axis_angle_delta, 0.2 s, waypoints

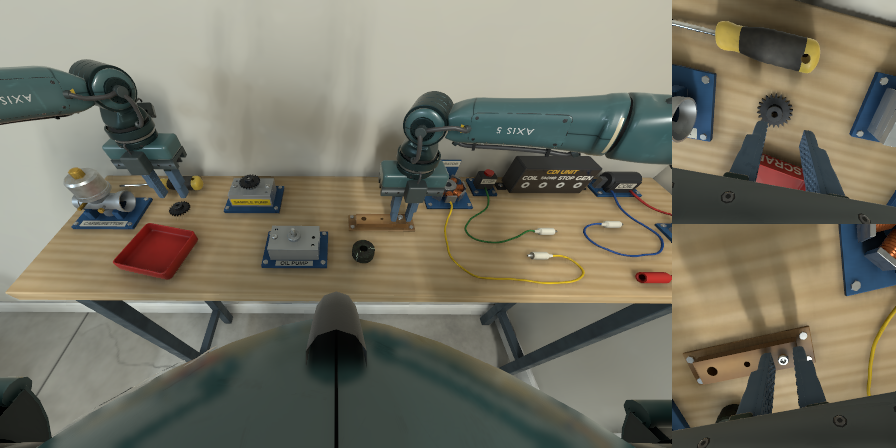R 472 -135 930, 0 0 -100, 0 -100 0, 20. L 511 341 961, -1 -1 -100, -1 -100 1, 34. Base. Head 0 50. Camera 106 0 1335, 64 0 -77, 0 -100 0

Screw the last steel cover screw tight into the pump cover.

right position: 0.0 0.0 0.0; gripper: 0.2
base: 0.0 0.0 0.0
